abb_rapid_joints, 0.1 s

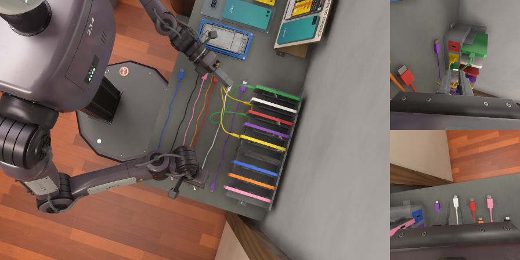R joints 0 26 -34 100 7 -85 124, 430 -219 61, 20 -31 -93, -97 3 -23, 21. L joints -23 28 -29 94 11 11 112, 436 139 74, 88 -37 -28, 29 -4 96, 16. Torso joints 899. Base. Camera 429 -171 1334, -4 10 -99, 95 31 0
T_ROB_R: MoveAbsJ [-0.4,26.0,-33.9,99.8,6.6,-85.3,124.2], vmax, fine, tool0;
T_ROB_R: g_MoveTo 20.9;
T_ROB_L: MoveAbsJ [-22.9,28.2,-28.5,94.0,11.0,10.6,112.0], vmax, fine, tool0;
T_ROB_L: g_MoveTo 15.8;
Set_torso [898.7];
Set_base [0.0,0.0,0.0];

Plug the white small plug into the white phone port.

T_ROB_R: MoveAbsJ [-0.5,26.0,-33.9,99.9,6.6,-85.4,124.2], vmax, fine, tool0;
T_ROB_L: MoveAbsJ [-20.3,31.5,-30.3,89.0,7.5,25.1,111.1], vmax, fine, tool0;
T_ROB_L: g_MoveTo 0.0;
Set_base [-0.1,0.0,0.0];
